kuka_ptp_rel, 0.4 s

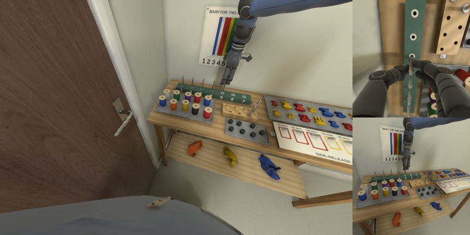R joints 121 20 -123 92 -66 27 -19, 842 -84 126, 3 3 -100, -100 2 -3, 4, tips 0 -12 176, 15 9 176, -15 21 178. Torso joints 589. Base. Camera 132 18 541, 63 19 -76, 28 -96 0

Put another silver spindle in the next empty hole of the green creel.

PTP_REL {A1 -0.87, A2 0.66, A3 0.19, A4 0.62, A5 0.89, A6 -1.18, A7 0.38}
GRIP(0.0)
